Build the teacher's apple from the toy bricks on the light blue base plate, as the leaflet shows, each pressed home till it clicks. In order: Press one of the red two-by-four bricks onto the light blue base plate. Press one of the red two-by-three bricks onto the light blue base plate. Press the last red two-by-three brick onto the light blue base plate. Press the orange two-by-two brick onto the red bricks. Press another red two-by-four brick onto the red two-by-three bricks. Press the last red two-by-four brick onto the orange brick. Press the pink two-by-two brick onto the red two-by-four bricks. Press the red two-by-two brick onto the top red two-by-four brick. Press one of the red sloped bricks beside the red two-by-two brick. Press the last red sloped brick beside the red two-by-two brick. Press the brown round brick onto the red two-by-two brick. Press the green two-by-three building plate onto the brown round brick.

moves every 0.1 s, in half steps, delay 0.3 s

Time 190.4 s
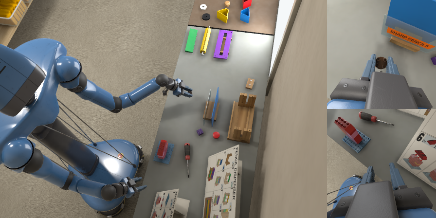C563 R420919351558573535552500414041e317907355 L491927487568574497495501400030e378903465

L453476405498508501500
L453476405500508500500
L453476405500510500500
L453476405499510498500
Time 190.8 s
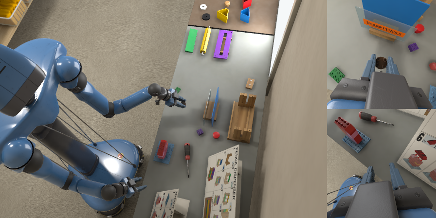C563 R420919351558573535552500414041e317907355 L481921466567574493490500401030e367906459

L453476405497508499500
L453476405498508501500
L453478405500508500500
L453480405500508500500
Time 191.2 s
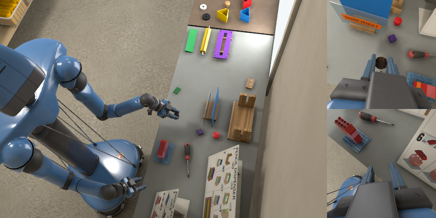C563 R420919351558573535552500414041e317907355 L470916445567573489483501401030e359907456

L453482405498510501500
L453484405498510501500
L458492414500508500500
L464500426500506500500
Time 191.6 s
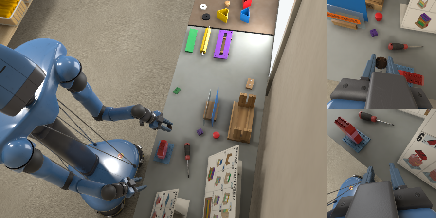C563 R420919351558573535552500414041e317907355 L460911424567573486478501402030e355907456

L476510447
L485518467498504501500
L492518486
L498510496
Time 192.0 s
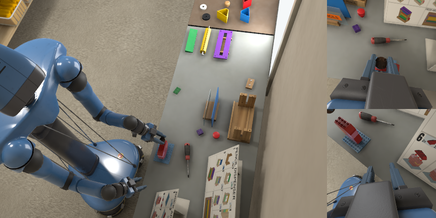C563 R420919351558573535552500414041e317907355 L450909405566573482473501404030e355907455

L500504500
hold
hold
hold
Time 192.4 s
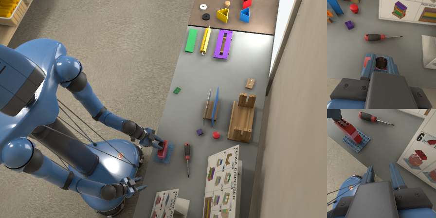C563 R420919351558573535552500414041e317907355 L448912401565573480471500404030e354907455

L501506502
L501514502502502499500
L500516500
L500512500
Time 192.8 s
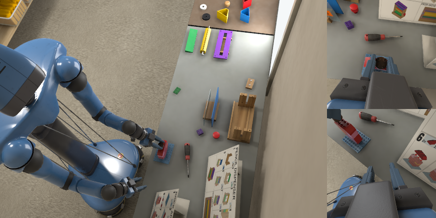C563 R420919351558573535552500414041e317907355 L448912401565573480471500404030e354907455

L500512500
L500514500
L500516500499500503500
L498524501500500504500
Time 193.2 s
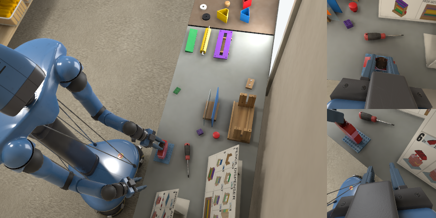C563 R420919351558573535552500414041e317907355 L448916401565573480470501405030e353907456

L498528501501500506500
L498534501
L498536501
hold
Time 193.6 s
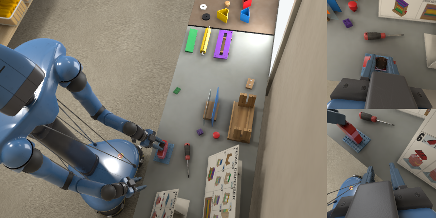C563 R420919351559573535552500414041e317907355 L448917401566573479470500405030e352907457

hold
L500518500503500505500
L500504500501500502512
L500500500500500500500
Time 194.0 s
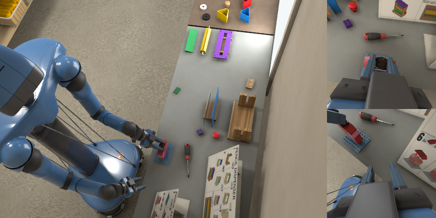C563 R420919351559573535552499414041e317907355 L448917401566572479470500405030e352907457

hold
L500500500
L500496500
L500480500
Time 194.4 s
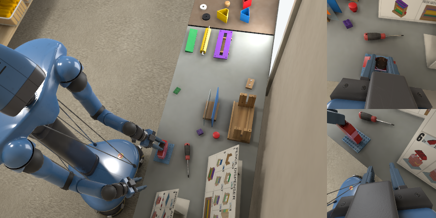C563 R421919351558573535552500414041e317907355 L448917401567572479470500405038e351907458

L503462505
L507460535501504502500
L512468568501508502524
L515484590501508502500
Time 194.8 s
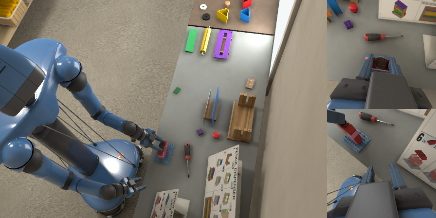C563 R420919351559573535552500414041e317907355 L448914401566572479470500405042e352907457

L515500599501508502500
L519510601501508502500
L519516601501510502500
L518518600503510501500
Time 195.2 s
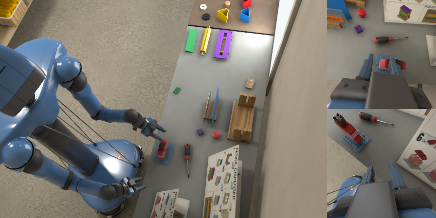C563 R420919351559573535552500414041e317907355 L451908416564573476465500406042e351907457

L519518601503508501500
L519518601501508502500
L517520602501508502500
L516522601503508501500
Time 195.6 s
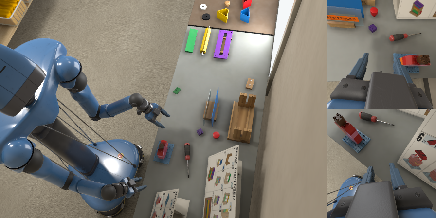C563 R420919351558573535552500414041e317907355 L455912439561574472458500409066e349907457

L518520600503508501500
L518520600501508502500
L517522602502508504500
L518522600504508503500
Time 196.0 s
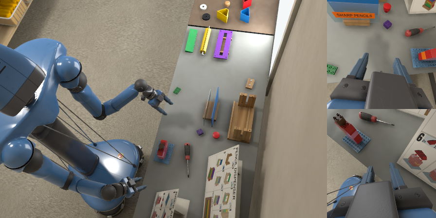C563 R420919351558573535552500414041e317907355 L459916461559574468452500412066e355907457

L518524600503508501500
L517526598501508502500
L516528596501508502500
L514532584503508501500
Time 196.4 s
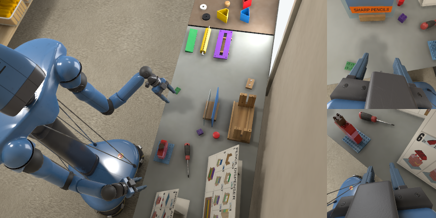C563 R420919351558573535552500414041e317907355 L463921483555575465446500416066e365906464

L510534569504506503500
L507534546
L504530525501502502500
L501518511
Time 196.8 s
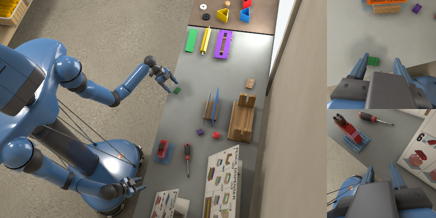C563 R420919351558573535552500414041e317907355 L466928503552576461440500420066e375902475

hold
hold
hold
L506508494500500500493
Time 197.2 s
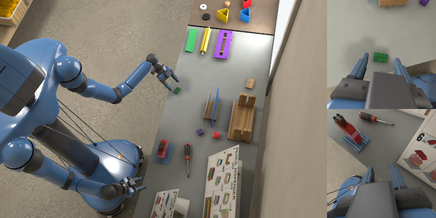C563 R420919351558573535552500414041e317907355 L467933508551577461439500421066e378901479

L513520491
L517532486
L517536486
L512536489
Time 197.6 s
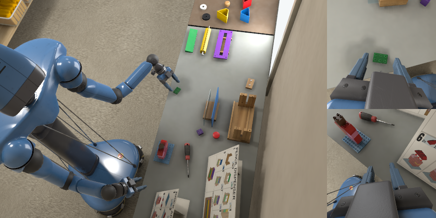C563 R420919351559573535552500414041e317907355 L468935507551577461439500421066e378901479

L508530493
L504516498
L500502500501498497500
hold
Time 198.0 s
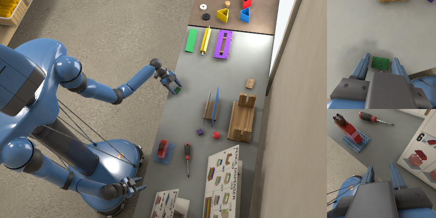C563 R420919351558573535552500414041e317907355 L471942505551577461439500421059e379900478

L498500501500500500460
L501500502500500500460
L500500500500500500460
hold
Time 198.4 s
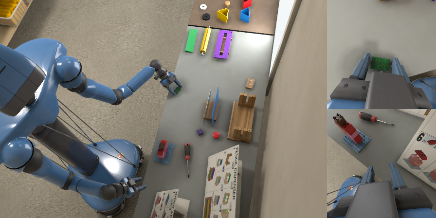C563 R420919351558573535552500414041e317907355 L471944505552576461440501420059e378901478

L500498500500500500460
L500498500500500500490
L499496498500500500490
L499482489500498500490
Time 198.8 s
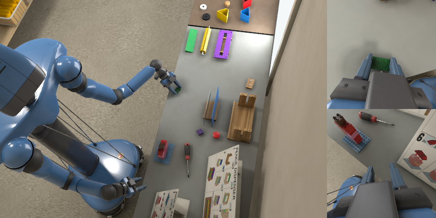C563 R420919351558573535552500414041e317907355 L471944505552576461439501420046e379901478

L496466475
L487454448500496500500
L483448423500492500500
L480450409500492500500
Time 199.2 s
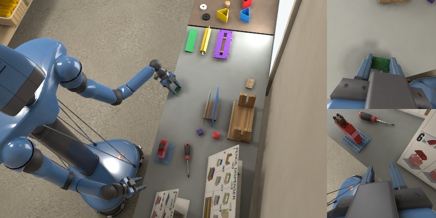C563 R420919351558573535552500414041e317907355 L471941503552577462440501420046e378901477

L479456402498492501500
L480460400497490499500
L480460400499490498500
L478462401500492500500
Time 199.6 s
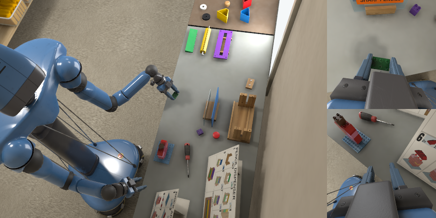C563 R420919351558573535552500414041e317907355 L467930486554577465445501417046e371905468

L478464401498492501500
L480466400497490499500
L480466400499490498500
L478464401500492500500
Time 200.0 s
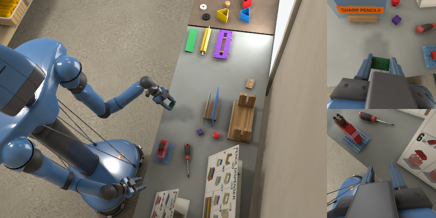C563 R420919351558573535552500414041e317907355 L463922464556577470451501413046e360907460

L478464401498492501500
L478466401498490501500
L479468398500490500500
L479470398500492500500
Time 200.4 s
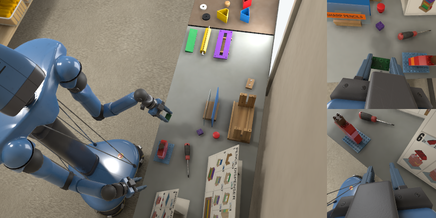C563 R420919351558573535552500414041e317907355 L458914442559577474458501409046e354907457

L477474399498492501500
L479482407497492499500
L483492418498492501500
L489506442
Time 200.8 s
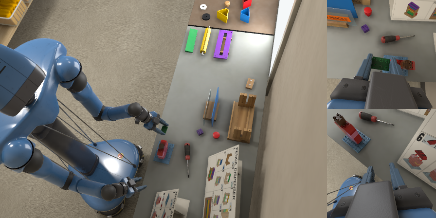C563 R420919351558573535552500414041e317907355 L453907419561577479465501406046e355907456

L493516465500498500500
L496516484
L498510496
hold
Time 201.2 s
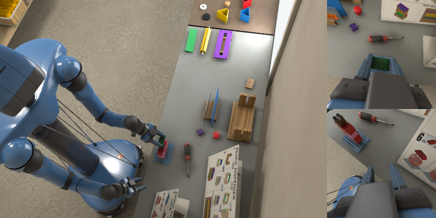C563 R420919351558573535552500414041e317907355 L450907404561577481470500405046e360907452

hold
L500500500
hold
L500502500
L500508500
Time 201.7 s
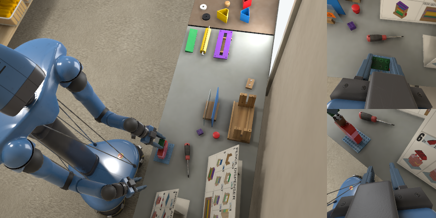C563 R420919351558573535552500414041e317907355 L449909403562577481470500404046e358907452

L498514501
L498514501
L500512500
L500512500
L500512500
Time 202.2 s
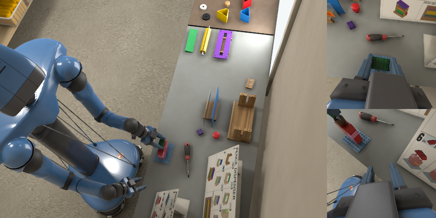C563 R420919351558573535552500414041e317907355 L449910403562577481470500404046e358907453

L500516500501500502500
L500524500
L500528500502500504500
L498534501503500505500
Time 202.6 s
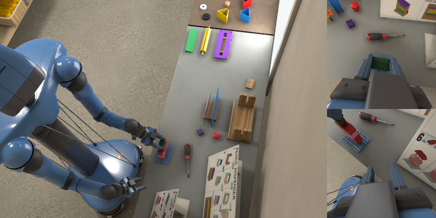C563 R420919351559573535552500414041e317907355 L449913403562576481470500404046e356907454

hold
hold
L500530500
hold
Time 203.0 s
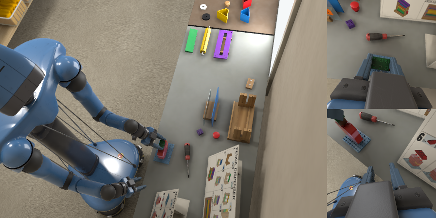C563 R420919351559573535552499414041e317907355 L449913403563575481471500404046e356907455

L500524500
L500514500502500504500
L502504499501500502511
L502502499500500500500
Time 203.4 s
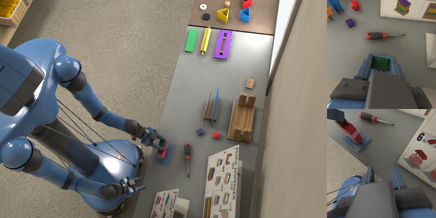C563 R420919351559573535552499414041e317907355 L449914403563576481471501404046e355907455

hold
L500500500
hold
hold
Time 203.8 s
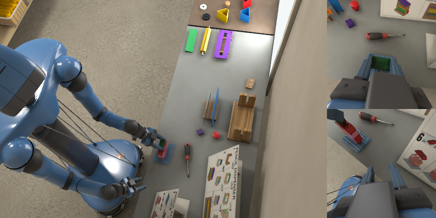C563 R420919351558573535552500414041e317907355 L449914403563576481471501404052e355907455

L500498500
L500484500
L498464501
L494440501
L488426502
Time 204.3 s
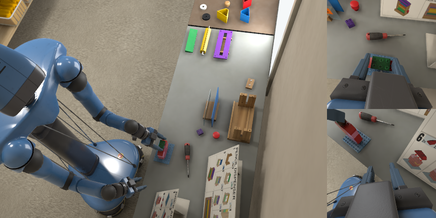C563 R420919351559573535552500414041e317907355 L450914403563576481471501404057e355907455

L481428506
L477440508
L479456507
L482474505
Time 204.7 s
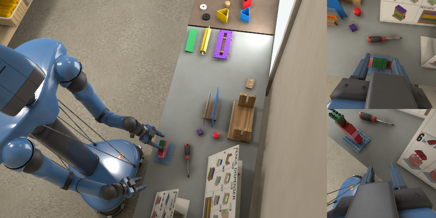C563 R420919351558573535552500414041e317907355 L448902403563576481471500404057e360907451

L490488503
hold
hold
hold
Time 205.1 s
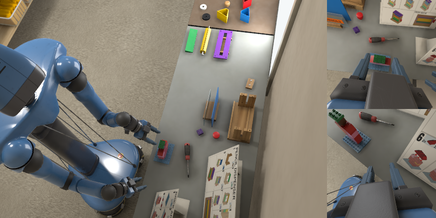C563 R420919351558573535552500414041e317907355 L443892404563576481471501404057e363906449

hold
hold
hold
hold
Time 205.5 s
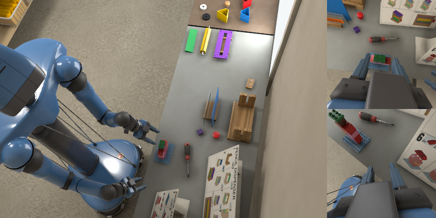C563 R420919351558573535552500414041e317907355 L443892405562576481471501404057e363906448

hold
hold
hold
hold
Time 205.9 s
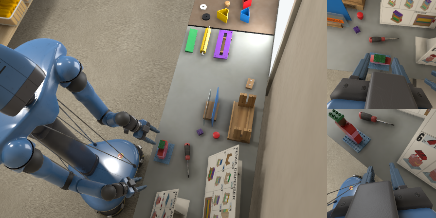C563 R420919351558573535552500414041e317907355 L443892405563576481471501404057e363906448

done
